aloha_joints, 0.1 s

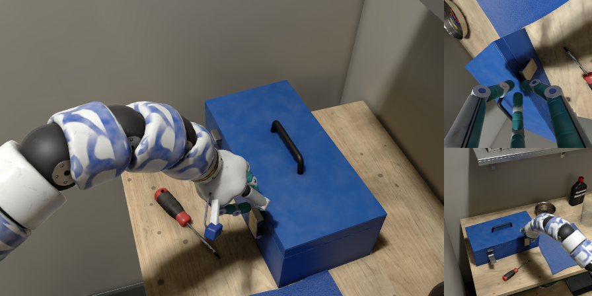R joints -17 7 -34 21 -76 -25 -101, 669 254 174, 54 4 -84, -49 83 -27, 15, tips 0 -16 147, 13 8 147, -13 8 147. Torso joints 826. Camera 475 -207 841, 20 65 -73, 96 -29 0
[-0.304, 0.115, -0.589, 0.365, -1.327, -0.442, -1.767, 0.11, 0.000, -0.016, 0.147, 0.013, 0.008, 0.147, -0.013, 0.008, 0.147, 0.826]

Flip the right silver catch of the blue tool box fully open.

[-0.322, 0.116, -0.550, 0.363, -1.260, -0.440, -1.743, 0.10, 0.000, -0.016, 0.147, 0.013, 0.007, 0.147, -0.013, 0.007, 0.147, 0.828]
